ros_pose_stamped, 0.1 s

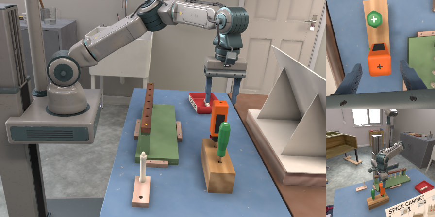R 569 -297 237, 0 0 -100, -100 9 0, 66. Base. Camera 310 -1101 563, 10 91 -41, 99 -9 5
pose: {position: {x: 0.5689, y: -0.2971, z: 0.2374}, orientation: {x: -0.676, y: 0.737, z: -0.003, w: 0.000}}
gripper: {position: 0.0657}
base: {forward: 0.0000, left: 0.0000, turn_left: 0.000}

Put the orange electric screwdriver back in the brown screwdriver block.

pose: {position: {x: 0.5378, y: -0.2944, z: 0.2753}, orientation: {x: -0.675, y: 0.738, z: -0.002, w: 0.000}}
base: {forward: -0.0002, left: 0.0000, turn_left: 0.000}
